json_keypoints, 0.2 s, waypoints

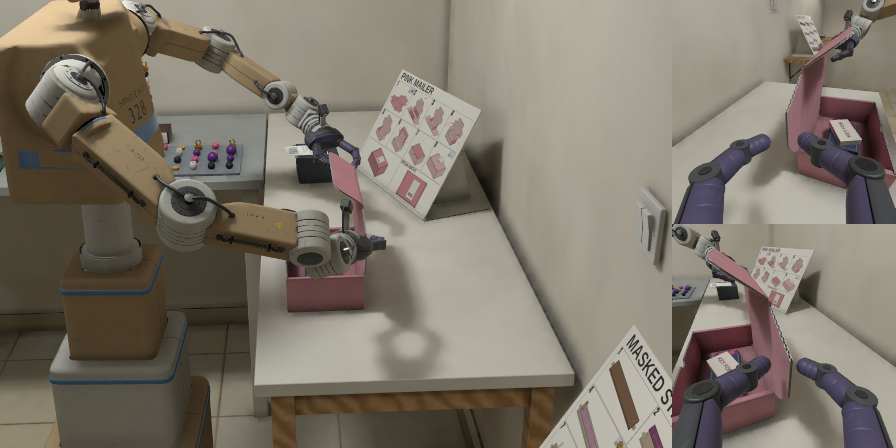R 528 -148 184, 29 92 -28, 95 -30 0, 24, tips 0 -21 146, 0 20 146. L 497 239 189, 43 -86 -27, -90 -44 -2, 25, tips 0 21 146, 0 -20 146. Base. Camera 483 -1821 960, 0 91 -41, 100 0 -1
{"right": {"points": [493.6, -257.8, 218.2, 507.1, -141.3, 184.5, 548.7, -154.4, 184.4], "thumb": [0.0, -20.7, 146.3], "index": [0.0, 19.6, 146.4]}, "left": {"points": [445.3, 342.1, 221.0, 476.4, 228.7, 188.3, 516.8, 248.3, 189.2], "thumb": [0.0, 21.0, 146.1], "index": [0.0, -20.5, 146.2]}, "base": [0.0, 0.0, 0.000]}

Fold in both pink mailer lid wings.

{"right": {"points": [492.0, -238.2, 215.8, 505.8, -121.9, 181.7, 547.7, -135.1, 181.8], "thumb": [0.0, -20.8, 146.4], "index": [0.0, 19.9, 146.5]}, "left": {"points": [449.2, 300.4, 216.2, 480.6, 187.2, 183.0, 520.9, 207.3, 183.1], "thumb": [0.0, 21.0, 146.0], "index": [0.0, -20.9, 146.1]}, "base": [-0.1, 0.0, 0.000]}
